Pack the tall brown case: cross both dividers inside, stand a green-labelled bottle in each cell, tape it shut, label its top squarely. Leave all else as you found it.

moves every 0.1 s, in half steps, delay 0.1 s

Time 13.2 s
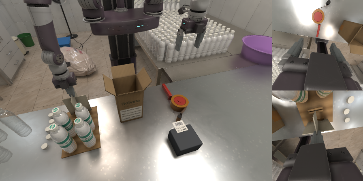C546 R416629372501600500404501471002e422504396 L564573399500600499404500471094e547468447

R501506503
hold
hold
hold
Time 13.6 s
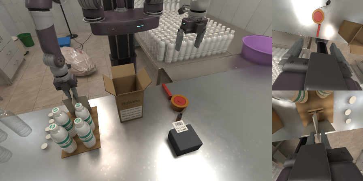C546 R416631372501600499404501472024e422507395 L564573399500600499404500471094e547468447

R501474503
R501452503500496500500
R503456503500476500500
R507474505498450499500
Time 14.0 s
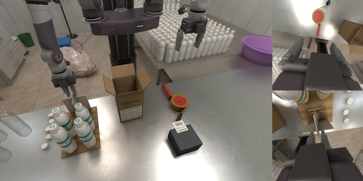C546 R416625372501600499405501469024e422503397 L564573399500600499404500471094e547468447

R510488506499424497500
R511494505499404497500
R510496506499392497500
R510496506497390497500
